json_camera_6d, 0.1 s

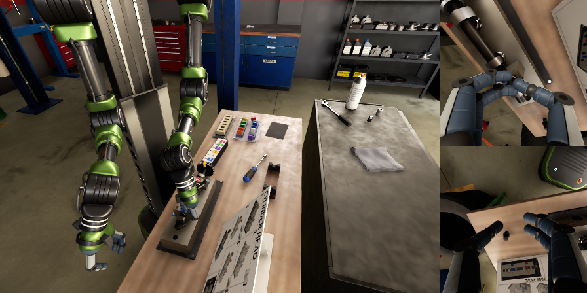R -321 324 664, 3 78 62, 38 -59 72, 35, tips 0 -27 146, 12 25 147, -12 25 147. L -112 231 810, -8 69 72, 56 63 -54, 0, tips 0 8 129, 12 -10 132, -12 0 128. Base. Camera 1599, -2 -79 -62
{"right": {"position": [-0.321, 0.324, 0.664], "rotation": [-0.926, -0.213, 0.311, 0.376, -0.585, 0.718], "gripper": 0.035, "thumb": [0.000, -0.027, 0.146], "index": [0.012, 0.025, 0.147], "middle": [-0.012, 0.025, 0.147]}, "left": {"position": [-0.112, 0.231, 0.810], "rotation": [0.824, -0.366, 0.433, 0.562, 0.630, -0.537], "gripper": 0.000, "thumb": [0.000, 0.008, 0.129], "index": [0.012, -0.010, 0.132], "middle": [-0.012, 0.000, 0.128]}, "base": [0.000, 0.000, 0.000]}

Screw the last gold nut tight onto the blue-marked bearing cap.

{"right": {"position": [-0.321, 0.324, 0.664], "rotation": [-0.926, -0.213, 0.311, 0.376, -0.585, 0.718], "gripper": 0.035, "thumb": [0.000, -0.027, 0.146], "index": [0.012, 0.025, 0.147], "middle": [-0.012, 0.025, 0.147]}, "left": {"position": [-0.112, 0.227, 0.808], "rotation": [0.814, -0.376, 0.444, 0.576, 0.624, -0.528], "gripper": 0.002, "thumb": [0.000, 0.012, 0.129], "index": [0.012, -0.014, 0.132], "middle": [-0.012, -0.004, 0.128]}, "base": [0.000, 0.000, 0.000]}
